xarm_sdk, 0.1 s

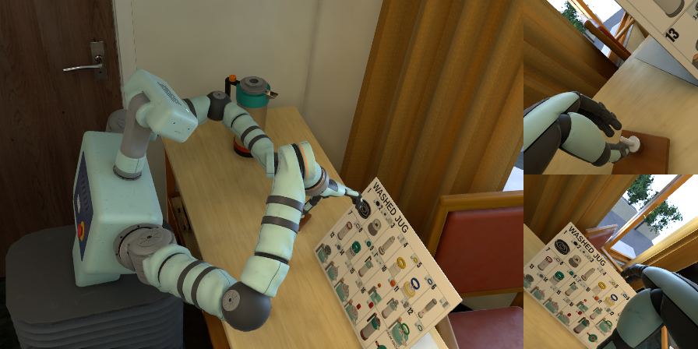R 490 -288 397, 0 0 -100, 100 0 0, 81, tips 12 -32 89, 18 110 90, 3 110 91. L 603 40 66, 0 0 -100, -100 0 0, 18, tips 13 -24 105, 20 -54 105, 5 -55 105. Base. Camera 14 -1063 1290, 28 69 -67, 95 -31 7
right.set_servo_cartesian([490.4, -288.2, 396.6, 179.9, -0.1, 90.1])
right.set_gripper_position(850)
right.move_thumb(12.4, -31.6, 88.9)
right.move_index(17.6, 109.8, 89.5)
right.move_middle(3.2, 110.4, 91.2)
left.set_servo_cartesian([603.0, 40.2, 66.1, 180.0, 0.1, -90.2])
left.set_gripper_position(188)
left.move_thumb(12.6, -24.4, 104.9)
left.move_index(20.0, -54.5, 105.4)
left.move_middle(5.3, -55.2, 105.0)
base.move(0.0, 0.0, 0.0)

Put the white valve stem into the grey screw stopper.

right.set_servo_cartesian([490.4, -288.0, 396.7, 179.9, 0.0, 90.1])
right.move_thumb(12.5, -31.7, 88.7)
right.move_index(17.6, 109.9, 89.4)
right.move_middle(3.2, 110.4, 91.1)
left.set_servo_cartesian([603.3, 39.9, 55.4, 179.9, -0.1, -90.2])
left.set_gripper_position(96)
left.move_thumb(12.6, -30.4, 104.9)
left.move_index(20.0, -49.5, 105.4)
left.move_middle(5.3, -51.2, 105.0)
